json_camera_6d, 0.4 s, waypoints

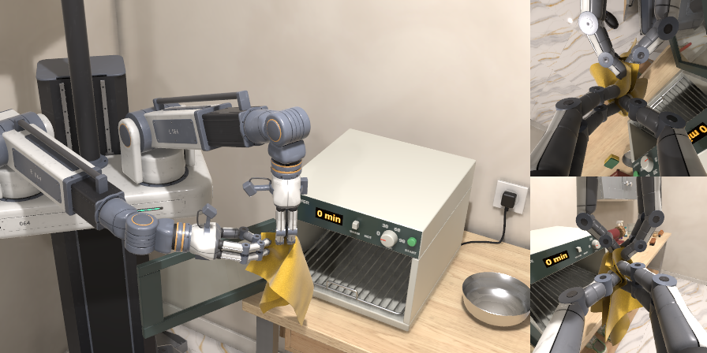R -6 140 1425, 99 11 12, 6 48 -87, 0, tips 0 -5 146, 12 4 146, -12 5 147. L 39 122 1413, -1 88 47, -6 -47 88, 0, tips 0 9 143, 12 -6 145, -12 -3 146. Camera 1106, 2 -88 -48
{"right": {"position": [-0.006, 0.140, 1.425], "rotation": [0.152, -0.870, -0.469, 0.059, 0.481, -0.874], "gripper": 0.000, "thumb": [0.000, -0.005, 0.146], "index": [0.012, 0.004, 0.146], "middle": [-0.012, 0.005, 0.147]}, "left": {"position": [0.039, 0.122, 1.413], "rotation": [-0.998, 0.020, -0.062, -0.065, -0.474, 0.878], "gripper": 0.000, "thumb": [0.000, 0.009, 0.143], "index": [0.012, -0.006, 0.145], "middle": [-0.012, -0.003, 0.146]}}

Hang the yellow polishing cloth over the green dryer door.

{"right": {"position": [-0.006, 0.140, 1.425], "rotation": [0.152, -0.870, -0.469, 0.059, 0.482, -0.874], "gripper": 0.000, "thumb": [0.000, 0.023, 0.127], "index": [0.012, -0.017, 0.134], "middle": [-0.012, -0.017, 0.135]}, "left": {"position": [0.039, 0.122, 1.412], "rotation": [-0.998, 0.020, -0.062, -0.064, -0.474, 0.878], "gripper": 0.004, "thumb": [0.000, 0.028, 0.148], "index": [0.012, -0.030, 0.150], "middle": [-0.012, -0.025, 0.150]}}
